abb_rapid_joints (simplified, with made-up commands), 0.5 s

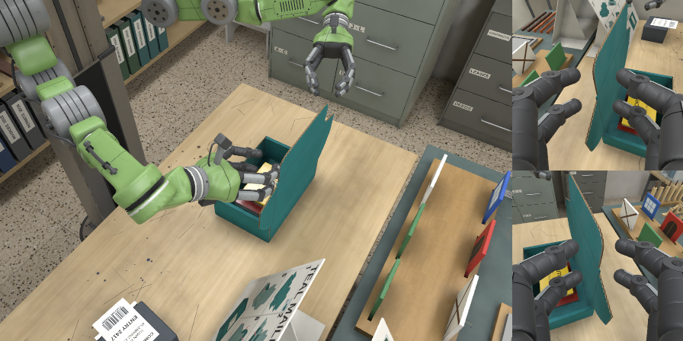R joints 20 11 78 19 106 -117 50, 641 -154 295, 34 85 -41, 94 -33 10, 35, tips 18 -26 146, 18 25 147, -18 25 147, -18 -25 146. L joints 17 10 79 20 104 -115 49, 642 134 295, 34 -85 -41, -94 -32 -11, 34, tips 19 25 147, 18 -25 147, -18 -25 147, -18 25 147. Torso joints 746. Base. Camera 900 -616 934, -32 55 -77, 85 52 1
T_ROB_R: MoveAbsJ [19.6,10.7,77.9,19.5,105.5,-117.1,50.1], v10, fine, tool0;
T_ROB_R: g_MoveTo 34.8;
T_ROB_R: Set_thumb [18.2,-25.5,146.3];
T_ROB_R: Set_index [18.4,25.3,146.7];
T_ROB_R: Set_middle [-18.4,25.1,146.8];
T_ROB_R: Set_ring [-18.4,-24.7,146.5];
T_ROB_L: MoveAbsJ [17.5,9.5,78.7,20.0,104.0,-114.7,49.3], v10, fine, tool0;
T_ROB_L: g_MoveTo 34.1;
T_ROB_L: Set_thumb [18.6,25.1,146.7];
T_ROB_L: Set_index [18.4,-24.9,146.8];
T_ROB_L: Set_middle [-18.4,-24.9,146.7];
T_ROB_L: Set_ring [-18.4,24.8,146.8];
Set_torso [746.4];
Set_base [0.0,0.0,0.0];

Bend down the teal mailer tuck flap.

T_ROB_R: MoveAbsJ [13.4,10.1,73.8,22.0,98.8,-107.5,45.1], v150, fine, tool0;
T_ROB_R: g_MoveTo 12.7;
T_ROB_R: Set_thumb [18.2,-14.4,144.3];
T_ROB_R: Set_index [18.4,9.6,143.7];
T_ROB_R: Set_middle [-18.4,9.5,143.8];
T_ROB_R: Set_ring [-18.4,-9.6,143.4];
T_ROB_L: MoveAbsJ [11.1,9.8,74.2,21.9,97.4,-105.5,44.7], v150, fine, tool0;
T_ROB_L: g_MoveTo 14.7;
T_ROB_L: Set_thumb [18.6,16.7,146.4];
T_ROB_L: Set_index [18.4,-16.3,146.6];
T_ROB_L: Set_middle [-18.4,-16.3,146.5];
T_ROB_L: Set_ring [-18.4,16.2,146.6];
Set_base [-0.1,0.0,0.0];
